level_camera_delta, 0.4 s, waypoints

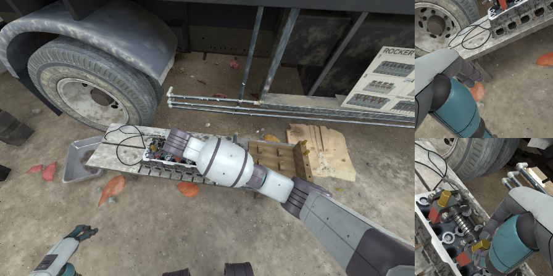R -153 666 393, 1 100 0, -33 0 95, 7, tips 24 39 152, 25 77 154, 9 56 87. L -431 696 -18, 0 100 0, 10 0 -100, 119, tips 21 13 152, 30 -130 154, 6 -130 154. Base. Head -6 55. Camera 1189, 0 82 57, 100 0 0

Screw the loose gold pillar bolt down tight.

R500500500500500500493t486509500i512491500m500500499 B500500500
